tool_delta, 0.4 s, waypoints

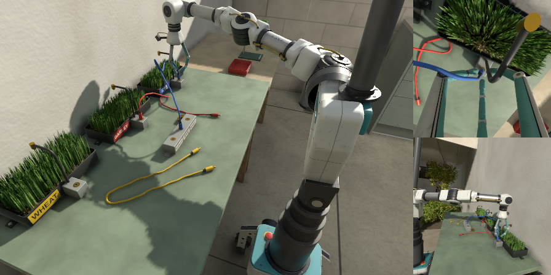R -142 574 1216, 1 100 0, 43 0 90, 24, tips 0 -19 200, 16 9 199, -16 10 200. Base. Camera 666, 1 65 76, 100 -2 0

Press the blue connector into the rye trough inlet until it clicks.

R499501500499500500501t500500500i500500500m500500500 B500500500
